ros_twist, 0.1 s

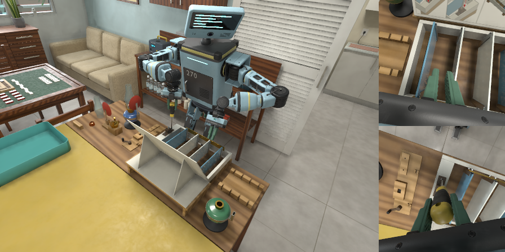R 418 59 256, 0 0 -100, -53 85 0, 32. L 418 363 188, 53 11 -84, 1 -99 -13, 13. Base. Camera 1250 805 942, -65 -47 -59, -63 78 7

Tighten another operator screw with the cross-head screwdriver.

right_twist: {linear: {x: 0.000, y: 0.000, z: 0.000}, angular: {x: 0.03, y: 0.02, z: -1.63}}
right_gripper: {position: 0.000}
left_twist: {linear: {x: 0.000, y: 0.000, z: 0.000}, angular: {x: 0.00, y: 0.00, z: 0.00}}
left_gripper: {position: 0.013}
cmd_vel: {linear: {x: 0.000, y: 0.000}, angular: {z: 0.00}}
